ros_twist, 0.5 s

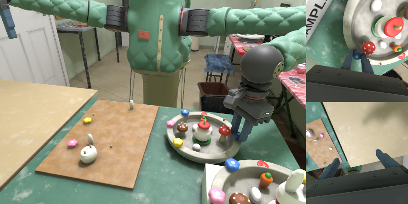R 754 -301 297, 0 0 -100, 0 -100 0, 110. L 713 410 50, 0 0 -100, -82 -57 0, 26. Camera 1185 274 406, -83 -21 -51, -25 97 1

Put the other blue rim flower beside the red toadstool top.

right_twist: {linear: {x: 0.000, y: -0.001, z: 0.000}, angular: {x: 0.00, y: 0.00, z: 0.00}}
right_gripper: {position: 0.110}
left_twist: {linear: {x: 0.000, y: 0.000, z: -0.001}, angular: {x: 0.00, y: 0.00, z: 0.00}}
left_gripper: {position: 0.036}
